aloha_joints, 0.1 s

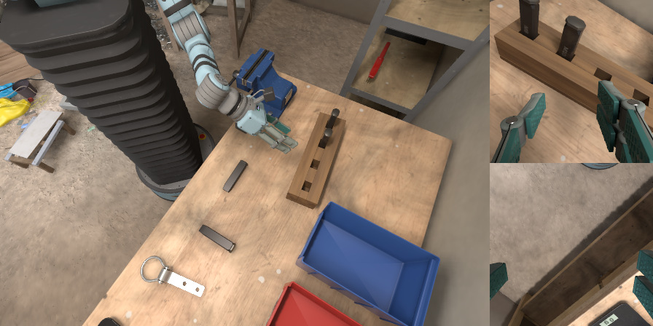R joints 69 0 46 0 -115 0, 552 -213 246, 0 0 -100, 0 100 0, 120. L joints 20 17 81 -29 -78 -97, 476 476 100, 32 70 -64, 95 -19 26, 54. Torso joints 490. Camera 793 313 662, -43 6 -90, 23 97 -5
[0.353, 0.289, 1.412, -0.505, -1.353, -1.692, 0.45, 1.210, -0.001, 0.798, -0.002, -2.009, 0.000, 1.00, 0.490]

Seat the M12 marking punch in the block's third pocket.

[0.485, 0.271, 1.361, -0.330, -1.574, -1.552, 0.45, 1.209, -0.001, 0.802, -0.001, -2.010, 0.000, 1.00, 0.490]
